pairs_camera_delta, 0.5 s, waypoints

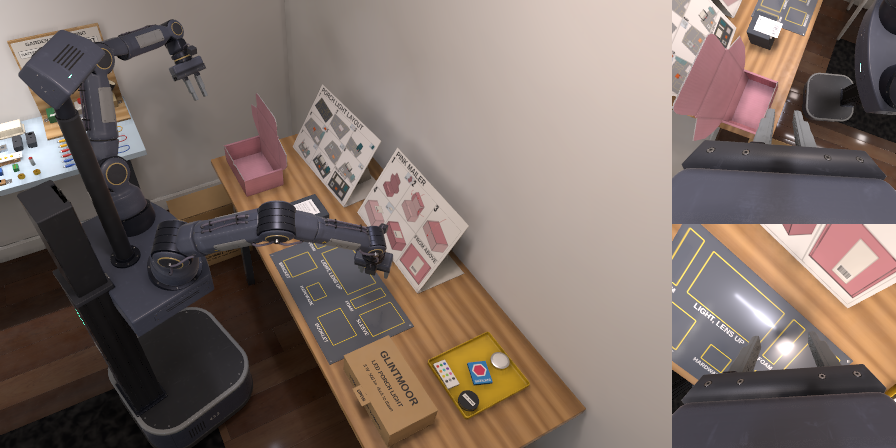R 121 151 1728, 8 46 88, 95 22 -20, 69. L -477 -452 1903, 35 86 36, -73 50 -46, 26. Base. Camera 1485, 1 -68 -73

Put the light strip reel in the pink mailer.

R: position x=+1 y=+2 z=+0 rotation rx=+0.0 ry=-0.1 rz=+0.1 | L: position x=+2 y=+1 z=-2 | base forward=+9 left=-155 turn_left=-3.4
